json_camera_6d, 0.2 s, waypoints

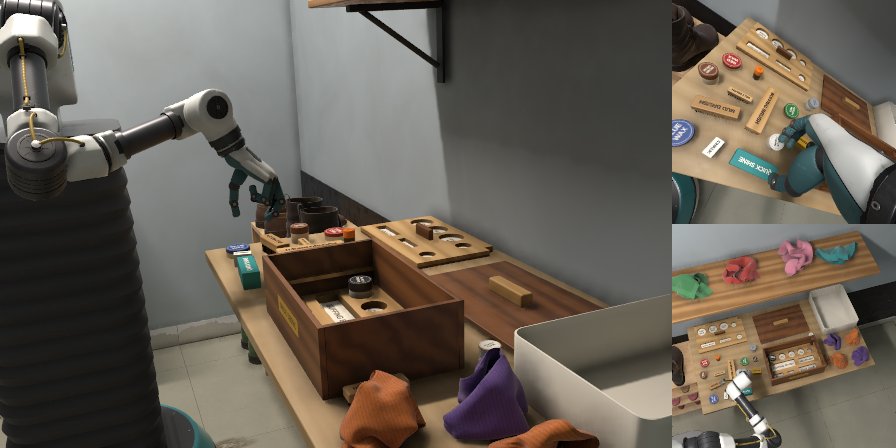R -168 -24 1330, -14 95 28, 97 9 21, 48, tips 15 15 124, 24 79 125, 6 78 125, -10 40 66, -22 39 59. Base. Camera 476, -6 -96 -27
{"arm": {"position": [-0.168, -0.024, 1.330], "rotation": [-0.174, -0.303, 0.937, 0.974, 0.087, 0.209], "gripper": 0.048, "thumb": [0.015, 0.015, 0.124], "index": [0.024, 0.079, 0.125], "middle": [0.006, 0.078, 0.125], "ring": [-0.010, 0.040, 0.066], "little": [-0.022, 0.039, 0.059]}, "base": [0.000, 0.000, 0.000]}

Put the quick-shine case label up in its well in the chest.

{"arm": {"position": [-0.185, 0.008, 1.356], "rotation": [-0.222, -0.261, 0.939, 0.959, 0.114, 0.258], "gripper": 0.049, "thumb": [0.015, 0.015, 0.124], "index": [0.024, 0.079, 0.126], "middle": [0.006, 0.078, 0.125], "ring": [-0.010, 0.041, 0.066], "little": [-0.022, 0.039, 0.059]}, "base": [0.000, 0.000, 0.000]}
